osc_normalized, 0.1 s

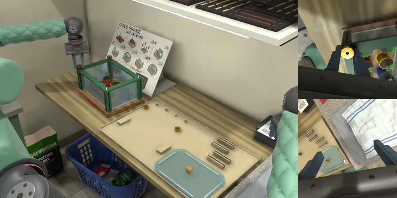R 679 -558 308, 31 14 -94, -27 -94 -23, 110. L 622 520 160, 0 0 -100, 90 -44 0, 26. Base. Camera -43 -835 920, 53 64 -55, 77 -64 0

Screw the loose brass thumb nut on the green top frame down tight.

[0.000, 0.000, 0.000, 0.000, 0.000, 0.000, -1.00, -0.002, 0.000, -0.001, -0.001, 0.000, -0.332, 1.00, 0.000, 0.000, 0.000]
